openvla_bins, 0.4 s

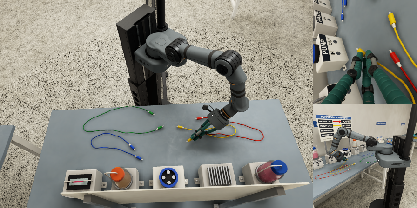R 205 183 1104, -66 62 42, -14 -65 75, 10. Base. Camera 1122, -5 -50 -86

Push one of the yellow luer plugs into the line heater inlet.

152 133 120 134 94 82 0 128 128 128
